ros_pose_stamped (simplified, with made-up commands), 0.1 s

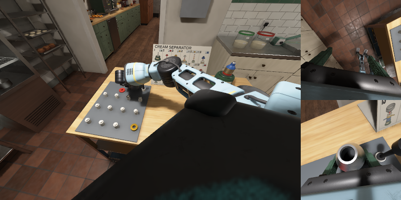R 695 -355 882, 35 -58 -74, -85 -53 1, 71. L 472 410 1160, 0 0 -100, 0 -100 0, 110. Base. Head -40 48. Camera 137 -51 1380, 51 -43 -74, -64 -77 0
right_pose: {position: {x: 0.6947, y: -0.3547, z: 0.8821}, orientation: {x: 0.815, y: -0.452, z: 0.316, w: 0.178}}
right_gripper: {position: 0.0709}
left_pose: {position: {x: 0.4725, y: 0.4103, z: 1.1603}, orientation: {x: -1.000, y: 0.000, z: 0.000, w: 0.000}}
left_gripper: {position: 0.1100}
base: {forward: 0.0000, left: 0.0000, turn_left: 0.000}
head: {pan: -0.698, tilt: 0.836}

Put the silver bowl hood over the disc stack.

right_pose: {position: {x: 0.6947, y: -0.3547, z: 0.8896}, orientation: {x: 0.815, y: -0.452, z: 0.316, w: 0.178}}
right_gripper: {position: 0.0610}
left_pose: {position: {x: 0.4726, y: 0.4105, z: 1.1604}, orientation: {x: -1.000, y: 0.000, z: 0.000, w: 0.000}}
